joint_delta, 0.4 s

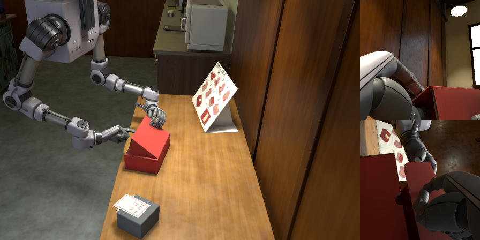R joints -36 -2 113 98 -37 -150, 322 -88 877, 86 10 -49, 20 83 52, 0, tips 33 78 94, 26 110 121, 5 40 64, -11 37 58, -27 36 54. L joints -9 5 91 109 -64 -68, 386 35 921, 10 -92 -37, -64 23 -73, 3, tips 15 -34 123, 21 -52 124, 5 -53 123, -11 -53 120, -30 -57 109. Torso joints 561. Base. Camera 849 -1350 1763, -20 85 -49, 97 25 5

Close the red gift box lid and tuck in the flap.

R513512446563499433500t500500501i500498500m500499500r500500500l500500500 L508502466511458378497t507470486i499512495m500507496r500502500l500501500 B500500500
